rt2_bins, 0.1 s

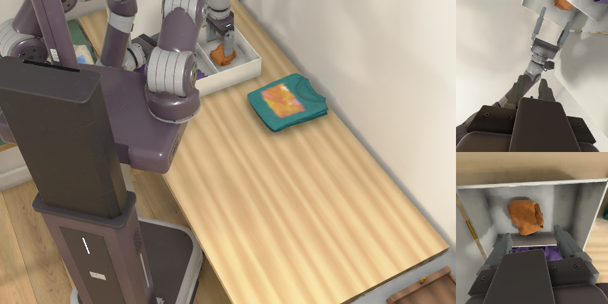R 567 -169 83, 0 0 -100, -65 -76 0, 88. L 396 -77 235, 80 -59 0, 58 79 -17, 32. Base. Camera -839 -555 1313, 61 16 -78, 25 -97 0

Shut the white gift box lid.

0 128 128 134 128 128 127 21 128 128 128 128 128 128 167 128 128 128
